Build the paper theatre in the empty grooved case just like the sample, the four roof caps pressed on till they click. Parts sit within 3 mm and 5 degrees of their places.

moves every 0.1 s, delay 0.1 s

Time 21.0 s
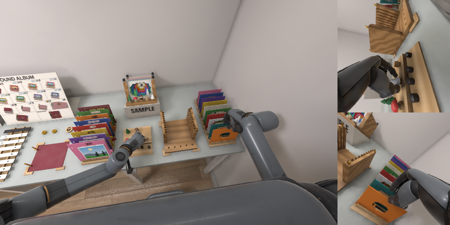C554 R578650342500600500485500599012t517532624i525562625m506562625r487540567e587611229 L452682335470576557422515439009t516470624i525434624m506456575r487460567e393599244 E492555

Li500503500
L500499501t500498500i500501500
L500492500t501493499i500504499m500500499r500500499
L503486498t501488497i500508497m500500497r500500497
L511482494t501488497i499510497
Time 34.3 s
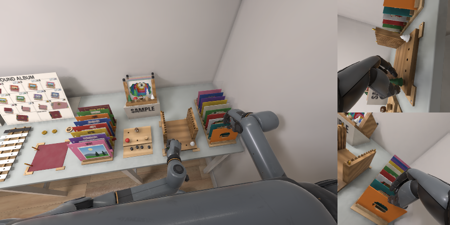C554 R578650342500600500485500599012t517532624i525562625m506562625r487540567e587611229 L500679323453576545455523414015t516475624i525432625m506456567r487459560e433619247 E492555

L495472497499501499500m500500506r500501505
L483469494496501496500e471495492
L468468491492502493500m500500503e457490488
L458475494489502490500r500500501e450484485
L452483501488503489500m500500501e449479487
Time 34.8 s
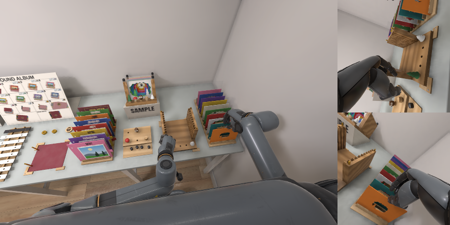C554 R578650342500600500485500599012t517532624i525562625m506562625r487540567e587611229 L490663320460583539455519413017t516477624i526430625m506456574r487460566e420616243 E492555

L451494511487503488500e452475494
L453504520487503488500e459473502
L458511529488502489500e468473511
L460515535488502489500
L462515539489502489500
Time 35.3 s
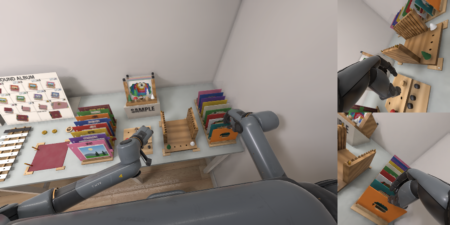C554 R578650342500600500485500599012t517532624i525562625m506562625r487540567e587611230 L467664329481596519453509412017t517477624i526430625m506456575r487460566e397603242 E492555

L464514541489502490500
L469511541490502491500
L474510538492502492500
L483514525495501494500
L492519511
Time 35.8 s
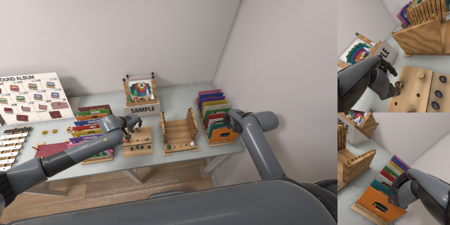C554 R578650342500600500485500599012t517532624i525562625m506562625r487540567e587611229 L450672349498600502450501413017t517477624i526430625m506456575r487460566e391591258 E492555

L498520502499500499500
L500516500
L500510500
hold
hold
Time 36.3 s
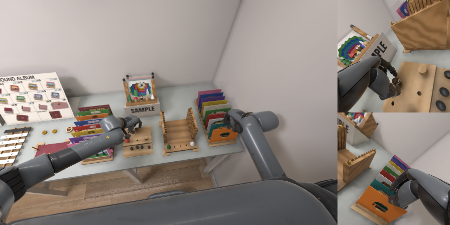C554 R578650342500600500485500599012t517532624i525562625m506562625r487540567e587611230 L449680351500600501450501413017t517477624i526430625m506456575r487460566e394593262 E492555

L500500499
hold
hold
hold
L500502500t500495500i499506500
L499503500
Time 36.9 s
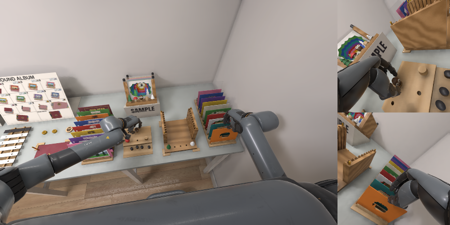C554 R578650342500600500485500599012t517532624i525562625m506562625r487540567e587611230 L449680351500600501450501413017t517477624i526430625m506456575r487460566e394593262 E492555

Lt500495500i499506500
Lt500496500i499506500
L501500500t501500500i500502500
Lt501496499i500505498m500500499r500500499
Lt501495499i500506498m500500497r500500497
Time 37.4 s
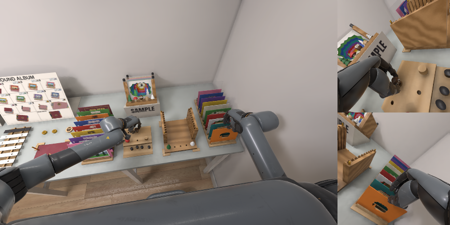C554 R578650342500600500485500599012t517532624i525562625m506562625r487540567e587611230 L449680351500600501450501413010t516472624i525437626m506456575r487460566e394593262 E492555

Lt501493498i500507498
Lm500500497r500500497
L500499500m500500497r500500497
L500494500t501494499m500500497
L501487499
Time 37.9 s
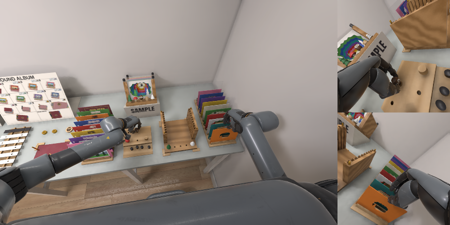C554 R578650342500600500485500599012t517532624i525562625m506562625r487540567e587611229 L449681351500600501450501413009t516472623i525438625m506456571r487460562e394593262 E492555

L505480496m500500497r500499498
L511476491
L520473485500499500500e492495493
L528471479
L533471476
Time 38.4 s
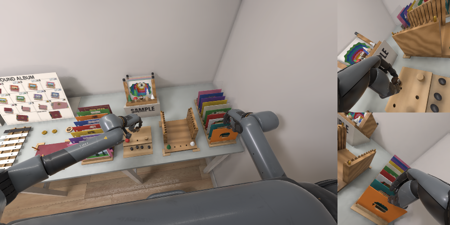C554 R578650342500600500485500599012t517532624i525562625m506562625r487540567e587611229 L454670347500600501451501413009t516472624i525438625m506456567r487459560e391591259 E492555

L534471475499499500500
L536473474
L538476474
L540482475
L542486477500499500500
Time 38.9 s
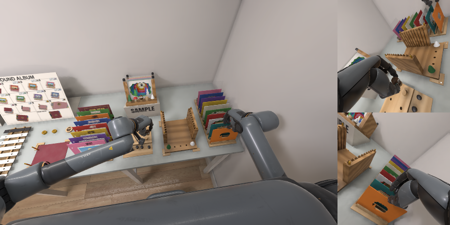C554 R578650342500600500485500599012t517532624i525562625m506562625r487540567e587611230 L473655334500600501452501412009t516472624i525438625m506456567r487459560e392594256 E492555

L544494479
L547503482500499500500e530522508
L546515489e534521510
L544523495500499500500e537520509
L540531501
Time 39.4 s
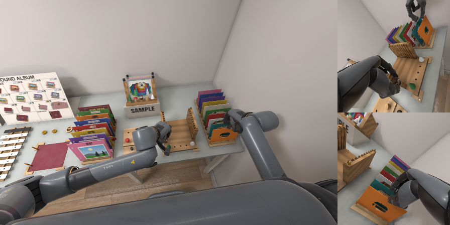C554 R578650342500600500485500599012t517532624i525562625m506562625r487540567e587611230 L497654324500600501454501411009t516472624i525438625m506456567r487459560e406605259 E492555

L535534506
L528534508500499499500
L522532508
L513526506
L505518503
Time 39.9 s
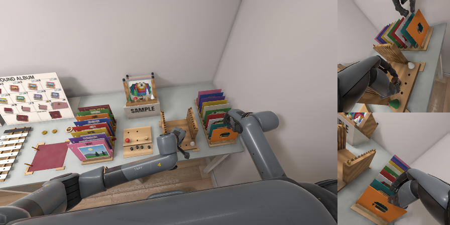C554 R578650342500600500485500599012t517532624i525562625m506562625r487540567e587611229 L514672326500600500455500411009t516472624i525438625m506456567r487459560e424612262 E492555

L500510501
hold
L500501500
hold
hold
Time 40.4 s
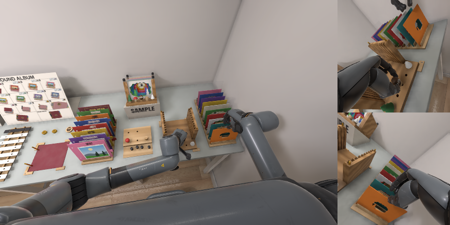C554 R578650342500600500485500599012t517532624i525562625m506562625r487540567e587611230 L516677327500600501455501411009t516472624i525438625m506456567r487459560e427613262 E492555

hold
L499502501500499500500
L500503501
L500505501
L500506500
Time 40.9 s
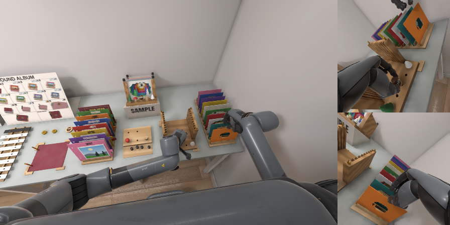C554 R578650342500600500485500599012t517532624i525562625m506562625r487540567e587611229 L516678327500600500456501410009t516472624i525438625m506456567r487459560e428613262 E492555

L500508500
L500508500e501500502
L500505500
hold
hold
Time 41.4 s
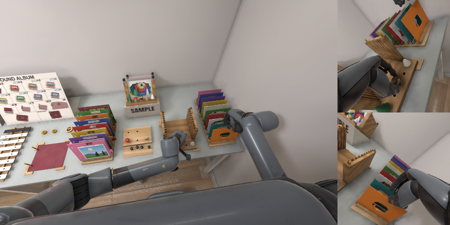C554 R578650342500600500485500599012t517532624i525562625m506562625r487540567e587611230 L516681328500600501456501410009t516472624i525438625m506456567r487459560e428613262 E492555

Lt501497499i500503499
L500499500t499500500i500501500
Lt500501500i500499500
Lt500502500i500498500
L500500500i500498500
L500499500t500503500i500497500
